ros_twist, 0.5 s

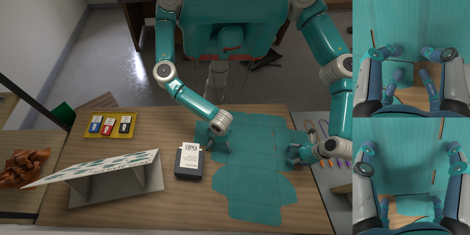R 489 -21 20, -9 10 -99, 75 66 -1, 126, tips 0 -73 123, 72 0 123, 0 72 123, -73 0 123. L 551 308 19, -20 -18 -96, -65 76 -1, 45, tips 0 29 123, 29 0 123, 0 -29 123, -28 0 123. Base. Camera 848 -141 810, -51 -11 -85, -8 99 -7

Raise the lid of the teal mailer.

right_twist: {linear: {x: -0.059, y: -0.025, z: 0.000}, angular: {x: 0.01, y: 0.00, z: 0.06}}
right_gripper: {position: 0.126}
right_thumb: {thumb_x: 0.000, thumb_y: 0.000, thumb_z: 0.000}
right_index: {index_x: 0.000, index_y: 0.000, index_z: 0.000}
right_middle: {middle_x: 0.000, middle_y: 0.000, middle_z: 0.000}
right_ring: {ring_x: 0.000, ring_y: 0.000, ring_z: 0.000}
left_twist: {linear: {x: -0.077, y: -0.035, z: 0.007}, angular: {x: 0.01, y: 0.00, z: 0.05}}
left_gripper: {position: 0.045}
left_thumb: {thumb_x: 0.000, thumb_y: 0.000, thumb_z: 0.000}
left_index: {index_x: 0.000, index_y: 0.000, index_z: 0.000}
left_middle: {middle_x: 0.000, middle_y: 0.000, middle_z: 0.000}
left_ring: {ring_x: 0.001, ring_y: 0.000, ring_z: -0.001}
cmd_vel: {linear: {x: 0.000, y: 0.000}, angular: {z: 0.000}}
